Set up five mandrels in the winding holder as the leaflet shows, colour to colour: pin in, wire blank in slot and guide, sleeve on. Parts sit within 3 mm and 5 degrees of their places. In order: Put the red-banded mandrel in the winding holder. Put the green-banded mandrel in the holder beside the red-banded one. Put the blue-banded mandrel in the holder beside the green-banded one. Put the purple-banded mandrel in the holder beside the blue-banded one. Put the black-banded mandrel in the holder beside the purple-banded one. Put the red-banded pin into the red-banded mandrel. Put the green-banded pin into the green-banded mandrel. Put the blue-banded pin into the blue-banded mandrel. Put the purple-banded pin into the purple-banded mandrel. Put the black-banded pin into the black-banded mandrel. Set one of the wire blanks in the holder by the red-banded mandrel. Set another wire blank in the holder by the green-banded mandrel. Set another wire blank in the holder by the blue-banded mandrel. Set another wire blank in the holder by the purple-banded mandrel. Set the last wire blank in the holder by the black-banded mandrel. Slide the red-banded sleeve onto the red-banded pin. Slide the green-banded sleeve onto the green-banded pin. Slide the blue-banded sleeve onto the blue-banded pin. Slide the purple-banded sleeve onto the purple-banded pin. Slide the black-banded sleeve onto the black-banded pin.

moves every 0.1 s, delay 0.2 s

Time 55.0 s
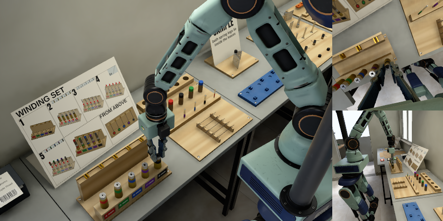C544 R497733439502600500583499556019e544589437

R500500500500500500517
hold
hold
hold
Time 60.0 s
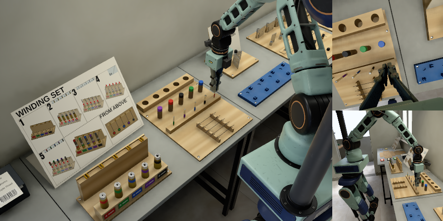C544 R552742536499600500572500569003e583605487

R500493499
R500481499
R498468496
R494461491
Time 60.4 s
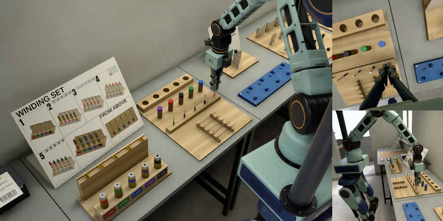C544 R552738536499600500572500569003e583603485

R486461482
R478467471
R473476464e493479476
R471483461
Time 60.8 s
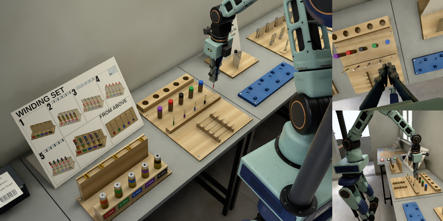C544 R547722528499600501572500569003e583591475

R470489460
R469493459
R469495459
R469496458
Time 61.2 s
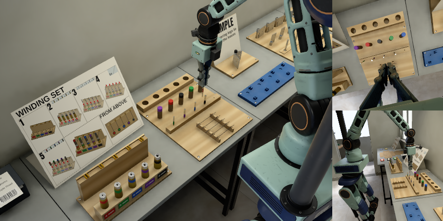C544 R534716510500600501572500569003e578585465

R468496458
R469497458
R469497458
R469497458
